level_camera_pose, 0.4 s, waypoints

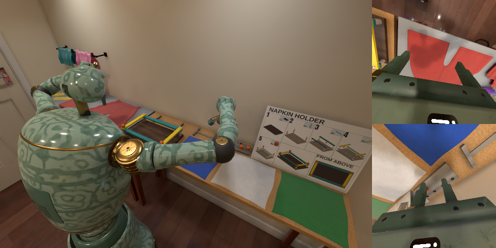R 227 585 730, 18 98 10, -45 -1 89, 36. L -574 497 980, 0 100 0, -88 0 47, 110. Base. Camera 687, 0 57 82, 100 0 0
R557646432518598510455499589036 L356624495500600500412500547110 B500500500

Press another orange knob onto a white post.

R578654430520598506476499597036
